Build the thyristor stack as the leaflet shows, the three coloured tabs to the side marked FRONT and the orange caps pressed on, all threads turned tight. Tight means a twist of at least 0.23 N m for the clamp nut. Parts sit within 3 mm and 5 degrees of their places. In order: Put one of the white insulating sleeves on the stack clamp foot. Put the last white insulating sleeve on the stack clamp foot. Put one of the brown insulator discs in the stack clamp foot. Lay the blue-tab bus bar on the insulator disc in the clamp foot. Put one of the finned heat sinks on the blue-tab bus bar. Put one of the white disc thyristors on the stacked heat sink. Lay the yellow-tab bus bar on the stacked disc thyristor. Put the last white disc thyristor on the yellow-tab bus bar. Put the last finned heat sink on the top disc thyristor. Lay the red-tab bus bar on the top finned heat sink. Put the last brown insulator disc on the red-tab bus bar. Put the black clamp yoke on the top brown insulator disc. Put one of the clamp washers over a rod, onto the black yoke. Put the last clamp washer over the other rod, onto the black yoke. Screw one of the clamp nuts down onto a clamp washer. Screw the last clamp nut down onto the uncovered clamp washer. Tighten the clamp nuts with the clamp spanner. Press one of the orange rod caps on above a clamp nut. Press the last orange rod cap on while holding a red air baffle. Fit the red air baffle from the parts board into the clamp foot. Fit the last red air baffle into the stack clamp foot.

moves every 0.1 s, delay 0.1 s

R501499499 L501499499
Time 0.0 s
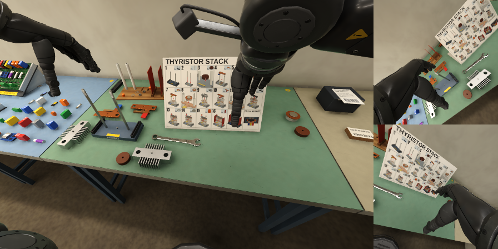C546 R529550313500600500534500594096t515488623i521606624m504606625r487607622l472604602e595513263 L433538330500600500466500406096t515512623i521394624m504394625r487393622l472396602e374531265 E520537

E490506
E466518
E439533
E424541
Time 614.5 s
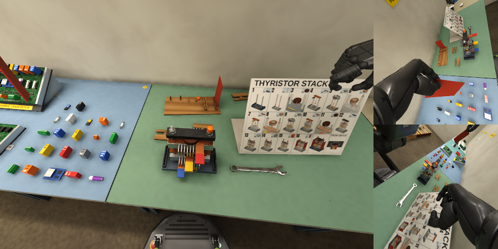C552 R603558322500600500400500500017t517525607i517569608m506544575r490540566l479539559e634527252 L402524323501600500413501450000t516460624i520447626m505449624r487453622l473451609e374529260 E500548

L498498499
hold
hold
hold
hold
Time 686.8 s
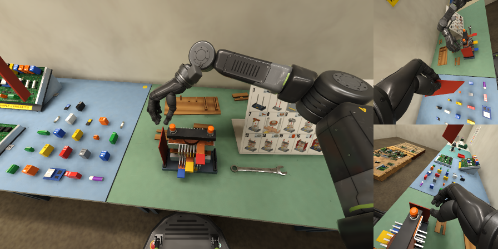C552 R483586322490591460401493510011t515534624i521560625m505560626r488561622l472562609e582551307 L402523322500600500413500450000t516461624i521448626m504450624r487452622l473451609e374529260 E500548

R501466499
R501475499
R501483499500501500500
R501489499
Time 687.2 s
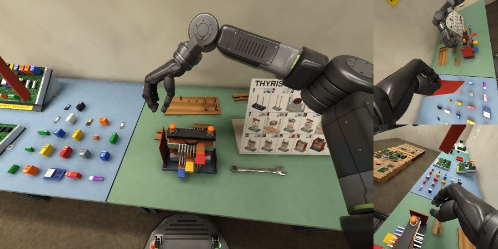C552 R483572323490591460401493510011t515534624i521560625m505560626r488561622l472562609e580543307 L402524323500600500413500450000t516461624i521448626m504450624r487452622l473451609e374529260 E500548

hold
hold
hold
R511498499501501500500 L512499497501501500500t502477490i498516493
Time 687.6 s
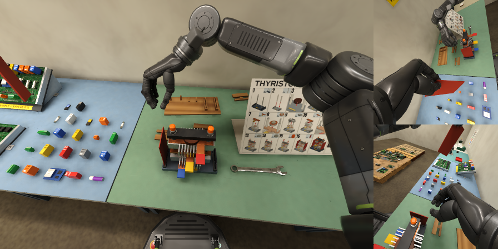C552 R483570323489591460401493511011t515534624i521560625m505560626r488561622l472562609e580542307 L402524323500600500413500450000t516461624i521448626m504450624r487452622l473451609e374529260 E500548

R523497499502502499500 L524500494502503500500t501480492i499515494m500504498
R539495499504503498500e534495488 L539502491503505501500t500482493i498512495m500503498
R549494498504504498500t500497500i500503500m499502500r500503500l500503500e541491483 L550502490503507501500t499482493i495507497r501504498
R556493498505505498500t500491500i500508500m499508500r500508500l500508500 L557503489504508501500t499483494i495506498m500502499
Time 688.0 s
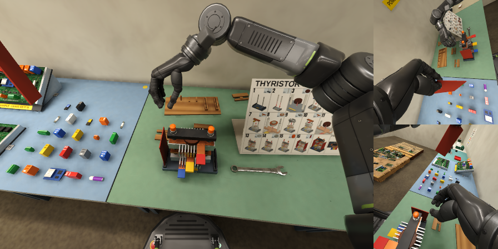C552 R490570323490592463401494513011t515534624i521560625m505560626r488561622l472562609e587541305 L410524321500600502412501453000t517463625i526450626m504450624r487451622l473451609e374530259 E500548

R558492498505506498500t500486500i500514500m500512500r500509500l500511501 L559504489504509500500t499484494i497509496
R559493498505506497500t500483500i500517500m500516500r500513500l500513500 L559505488504509500500t499485495i497512495r500502499e504497507
R558493498505506497500t500482500i500518500m500517500r500517500l500518500 L559504488504509500500t499486495m500502499r500501500e507492510
R558493498505505497500t500483500i500517500m500517500r500515501l501515500 L559503488504508500500
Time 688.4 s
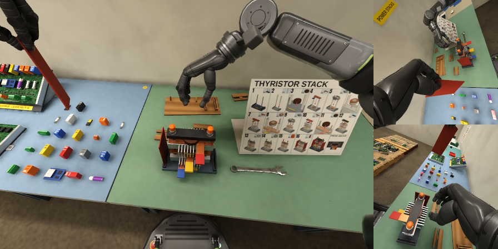C552 R514567323490595470402496521041t515519624i521576625m504575626r488573622l472575610e609539293 L433527317499600508406502465000t516461624i522448626m504449624r487452622l473451609e375529263 E500548

R558492498505505497500i500511500r500514500 L560504488504508500500i499512495
R559493498505505497500e534497465 L560504489504508500500
R559493498505506497500l500503499 L560504488504509500500
R559493498505506497500m500501500 L559504488505509500500
